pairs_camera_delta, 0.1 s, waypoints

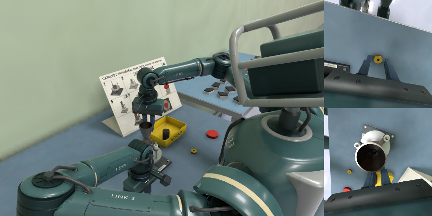R -51 76 906, 0 87 50, -99 -8 14, 14. L -64 304 765, 0 86 50, -63 39 -67, 37. Base. Camera 672, 0 -86 -50

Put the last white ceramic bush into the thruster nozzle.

R: position x=+0 y=+6 z=+3 rotation rx=-0.1 ry=-0.2 rz=-0.1 grip=-6 | L: position x=+0 y=+2 z=+2 | base forward=+0 left=+0 turn_left=+0.0
